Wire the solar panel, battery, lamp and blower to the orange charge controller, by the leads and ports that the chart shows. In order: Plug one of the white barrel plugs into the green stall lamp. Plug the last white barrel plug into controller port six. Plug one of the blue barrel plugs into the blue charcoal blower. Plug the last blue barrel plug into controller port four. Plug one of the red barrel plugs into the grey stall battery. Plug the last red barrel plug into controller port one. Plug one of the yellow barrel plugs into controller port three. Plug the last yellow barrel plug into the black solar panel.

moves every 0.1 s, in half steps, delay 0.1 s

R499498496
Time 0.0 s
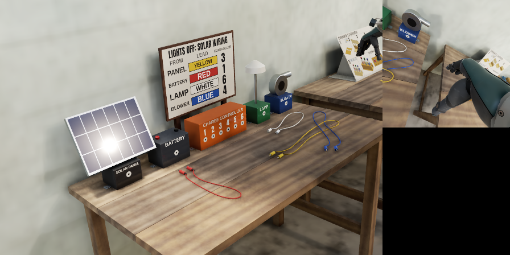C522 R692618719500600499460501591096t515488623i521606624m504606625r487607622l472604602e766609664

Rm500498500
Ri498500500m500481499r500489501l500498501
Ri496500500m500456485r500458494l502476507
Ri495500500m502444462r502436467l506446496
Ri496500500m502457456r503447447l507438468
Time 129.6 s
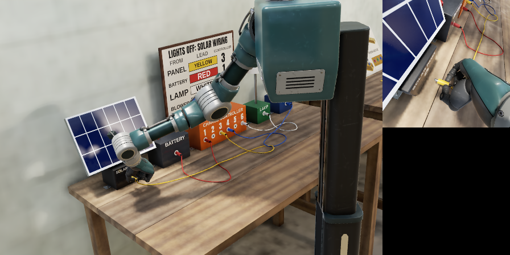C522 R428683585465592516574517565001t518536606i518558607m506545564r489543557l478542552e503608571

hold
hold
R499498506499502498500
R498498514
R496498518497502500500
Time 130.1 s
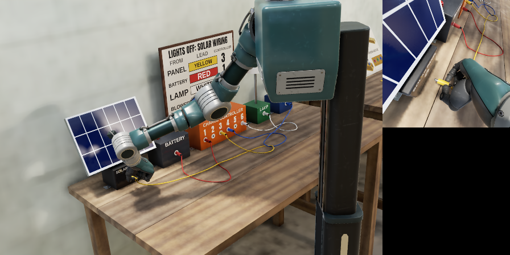C522 R428683586466593515575517564001t518536606i518558607m506545564r489543557l478542552e502608571

R498500517497504500500
R496498515
R496498511
R494498509
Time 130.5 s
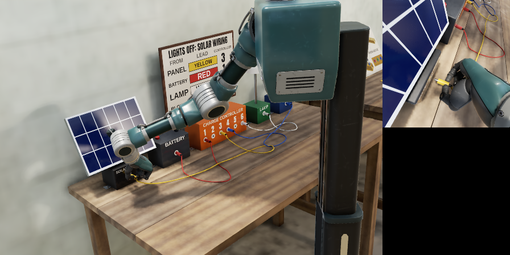C522 R427683590467593515576518563001t518536606i518558607m506545564r489543557l478542552e501607572

R493498508
R495498506
R496498505
hold
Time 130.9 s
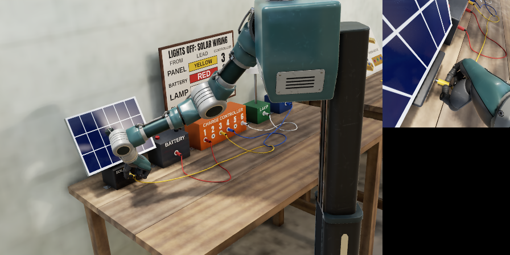C522 R426683591467593515576518563001t518536606i518558607m506545564r489543557l478542552e499606571

hold
R500498500t501505498i501495497
Rt501506498i501494497
Rt501508496i501492495
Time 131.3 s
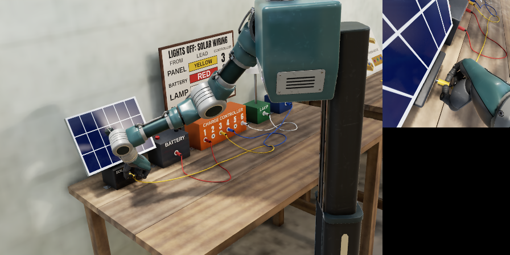C522 R425683592466593515576518563001t518536606i518558607m506545564r489543557l478542552e499606571

R499498498t502514493i503487492
R497496500t503519489i504483488
R497496502
R496496505i504482488m500500499
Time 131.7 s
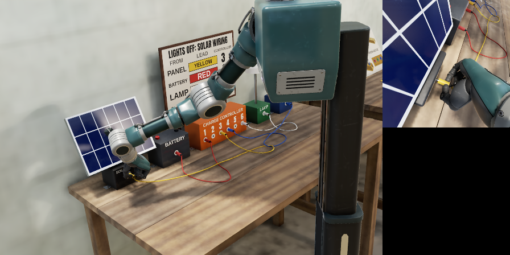C522 R425683592467593515576517563000t518537606i518558607m506545564r489543557l478542552e499606571

R495496506l500500499
R493498510
R491498512
R491496512
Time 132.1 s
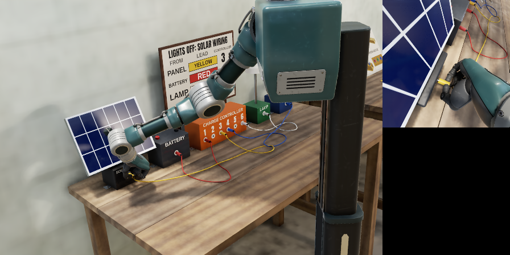C522 R424683592467593514576517563000t517537605i518558608m506545563r489543556l478542551e498605570

R493496510
R493496510
hold
hold
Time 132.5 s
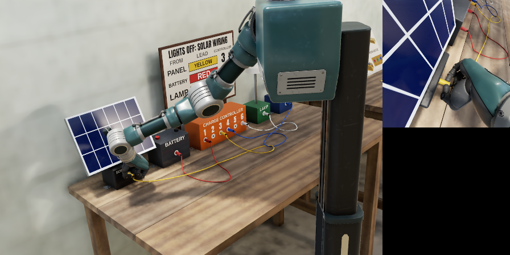C522 R424683593467593514576517562000t517537605i518558608m506545563r489543556l478542551e496604570

R501496502
R506496495
R508496491
R508496491
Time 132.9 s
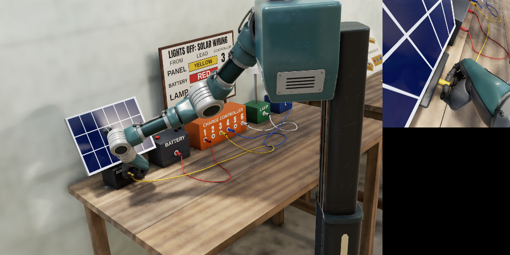C522 R424683593466593515576518563000t518537606i518558608m506545563r489543556l478542551e497605570

hold
hold
hold
R503496498
hold
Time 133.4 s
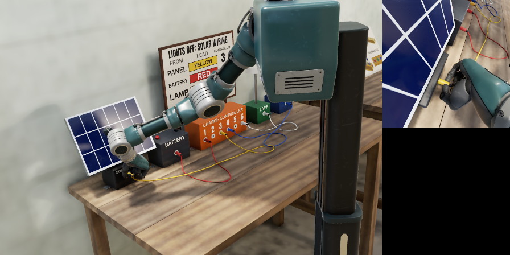C522 R424683593466593515576517563000t518537606i519557608m506545563r489543556l478542551e498605571

hold
hold
R504498495t501512494i502488493
R507498492t500502499i500498499
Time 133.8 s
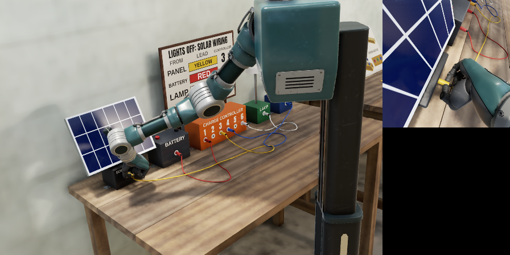C522 R424683593467593515576517563000t518537606i518557608m506545563r489543556l478542551e498605571

Rt500499500i500501500
R507498492t500498500i500502500
Rt500498500i500502500
Rt500497501i500503500
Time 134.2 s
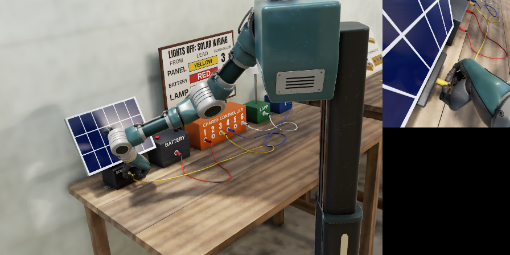C522 R425682592466593515576518563002t519535606i518559608m506545563r489543556l478542551e498605571

Rt499493500i499507499m500499503r500500502l501499502
Rm500499507r501497504l500499503
Ri499504500m500498508r500498506l501498506
Rm500499507r500499503l500499504
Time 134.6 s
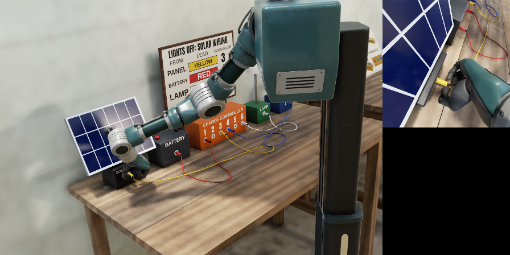C522 R425683592466593515576517563011t518529606i517566607m506544567r490541559l478541553e498605571

Rm500500505r500500502l500500503
R503498498r500500502l500500502
R505496496
R506494495r500500502l501500502
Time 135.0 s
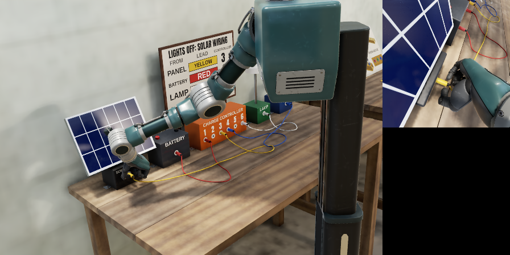C522 R425683592466593515576518563012t518528606i517566608m506543573r490541563l478540557e498605571

R508486491r500500502
R514476485r500500502l501500501
R520464477r500500502
R532452466503502500500l500499501
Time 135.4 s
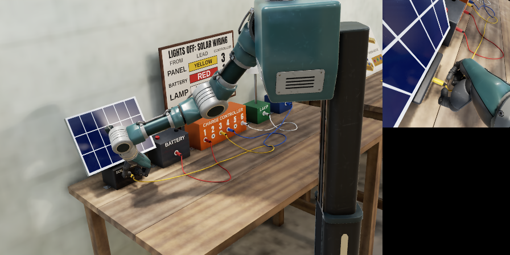C522 R427679590466593515576518563012t518528606i517566608m506543574r490540565l479540559e501606572

R541440454505502504500l500499501
R550436443508502507500e549524506
R555436436509502508500e556536481
R555438434512502509500e555546456
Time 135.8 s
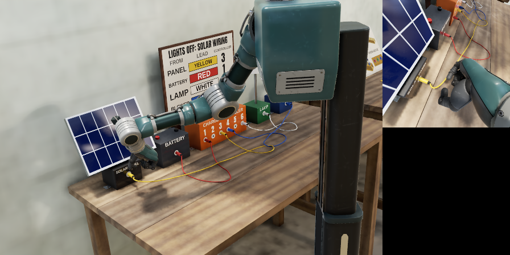C522 R435667580464591518576518563012t518528606i517566608m506543574r490540566l478539560e509609576

R544444439512502509500e555558416
R535460456e551560384
R526476475504504502500e536540405
R517490490e516516455
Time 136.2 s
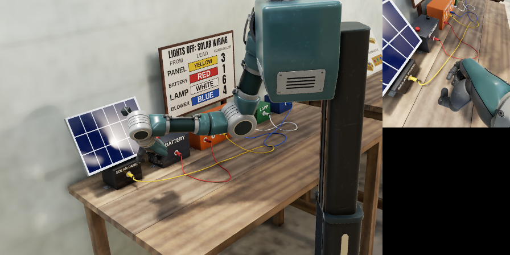C522 R443657570459588523576518563012t518528606i517566608m506543574r490540566l478539560e521620561

hold
R500502500503500500500
R500500497
hold
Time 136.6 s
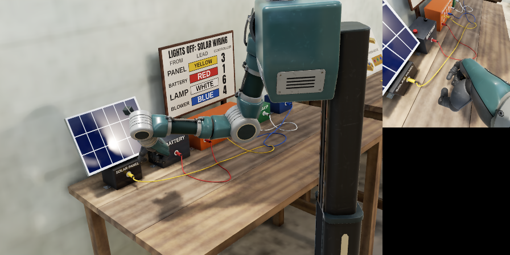C522 R444656570459588525576517562012t518528606i517566608m506543574r490540566l478539560e523622555

hold
hold
R500500497
hold
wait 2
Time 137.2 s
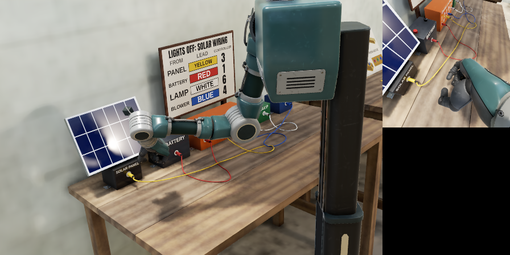C522 R444656570459588525576517563012t518528606i517566608m506543574r490540566l478539560e523622555

hold
hold
hold
hold
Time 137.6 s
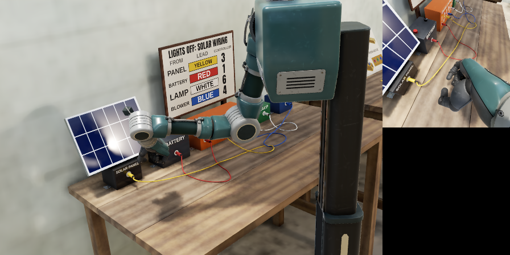C522 R444656570459588525576517563012t518528606i517566608m506543574r490540566l478539560e523622555

hold
hold
hold
hold
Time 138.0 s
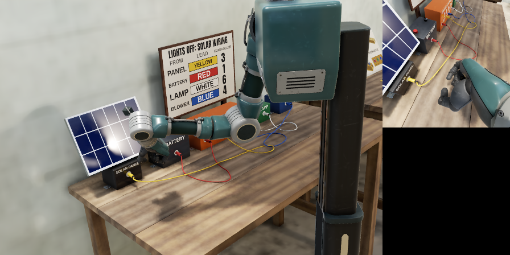C522 R444656570459588525576517563012t518528606i517566608m506543574r490540566l478539560e523622555

done
